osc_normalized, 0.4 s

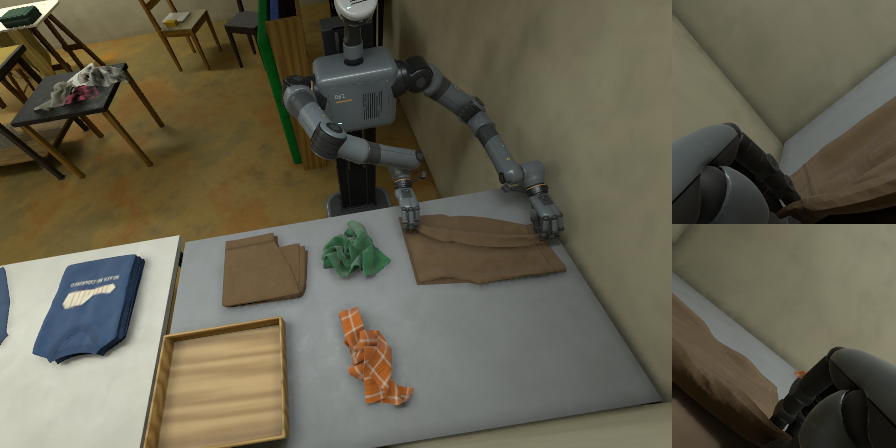R 502 116 41, 52 -4 -85, 85 -5 52, 6, tips 17 36 122, 24 57 125, 6 60 125, -14 64 123. L 633 527 43, 52 2 -85, -85 -2 -52, 9, tips 16 -35 123, 25 -59 126, 6 -61 125, -14 -64 123. Base. Camera 1096 -153 999, -57 -1 -82, 14 98 -10

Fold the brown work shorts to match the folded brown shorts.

[-0.013, -0.005, 0.003, 0.009, 0.050, 0.000, -0.18, 0.002, -0.063, -0.003, 0.006, 0.051, -0.004, 0.000, 0.072, -0.002, -0.002, 0.009, -0.015, -0.011, 0.000, 0.004, -0.008, 0.045, 0.001, -0.19, 0.001, 0.056, -0.001, 0.005, -0.051, -0.012, 0.000, -0.067, -0.005, -0.003, -0.011, -0.014, 0.000, 0.000, 0.000]
